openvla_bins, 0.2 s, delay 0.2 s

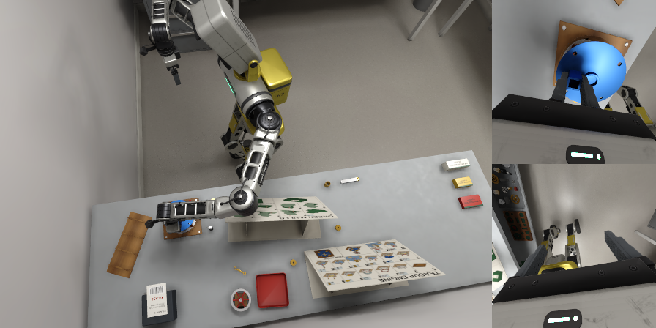R -308 -393 1220, -1 36 93, -40 -86 33, 110. L -287 247 1218, -1 36 93, -15 -92 36, 24. Base. Camera 1329, 2 -36 -93

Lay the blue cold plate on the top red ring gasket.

128 128 128 128 128 128 255 128 130 132 128 128 128 1 128 128 128
